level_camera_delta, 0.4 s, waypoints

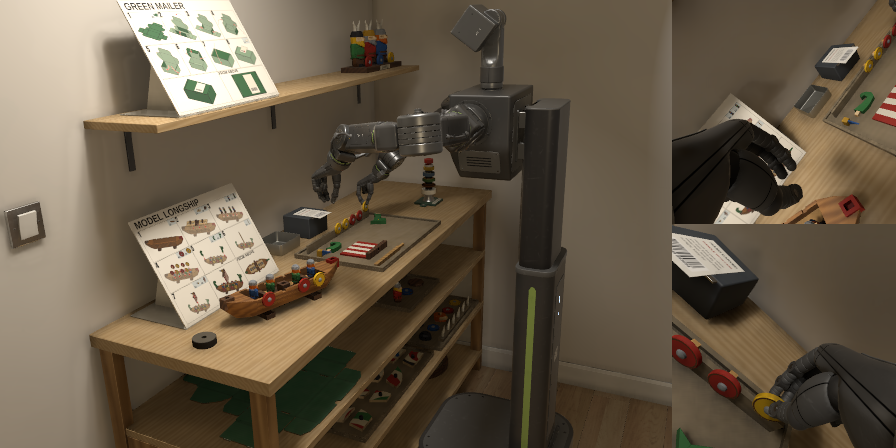R 81 660 2320, -4 100 2, -87 -5 48, 1, tips 12 33 105, 20 47 105, 5 48 105, -8 33 51, -17 33 46. L -37 479 1728, 0 100 0, 72 0 -69, 13, tips 13 -27 104, 20 -52 105, 6 -52 105, -9 -34 55, -18 -33 50. Base. Camera 1574, -1 30 95, 100 4 0

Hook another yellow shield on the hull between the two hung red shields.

R448442443500511498499t501513495i499494498m499494497r500500498l500500498 L500500500500500500501t500500500i500500500m500500500r500500500l500500500 B500500500
